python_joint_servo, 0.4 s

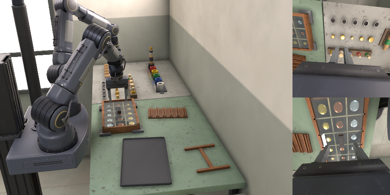R joints -49 60 12 83 -25 56 -16, 327 206 117, 1 1 -100, -100 0 -1, 70. L joints 43 11 0 97 -17 58 -36, 323 518 185, 0 0 -100, 0 100 0, 14. Torso joints 577. Base. Camera 291 -1314 840, 11 90 -43, 99 -13 -3
right.servo_j([-0.857, 1.051, 0.202, 1.457, -0.445, 0.981, -0.274])
right.gripper.move(0.070)
left.servo_j([0.756, 0.196, -0.006, 1.700, -0.297, 1.017, -0.632])
left.gripper.move(0.014)
torso.move(0.577)
base.move(0.000, 0.000, 0.000)

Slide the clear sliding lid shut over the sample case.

right.servo_j([-0.831, 0.873, 0.238, 1.482, -0.402, 1.140, -0.325])
left.servo_j([0.756, 0.197, -0.006, 1.699, -0.296, 1.017, -0.633])
